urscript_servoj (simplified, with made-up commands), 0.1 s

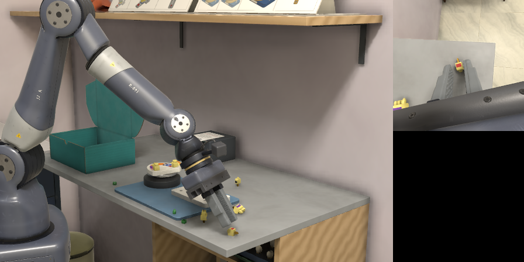R joints 28 29 101 -33 21 -132, 486 -272 35, 37 -41 -83, -74 -67 0, 20. Torso joints 478. Camera 72 -1333 480, 30 93 -22, 95 -31 0
servoj([0.4840, 0.5046, 1.7680, -0.5764, 0.3640, -2.2978])
rq_move(209)
set_torso([0.478])

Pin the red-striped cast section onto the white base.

servoj([0.4843, 0.5142, 1.7709, -0.5945, 0.3537, -2.2775])
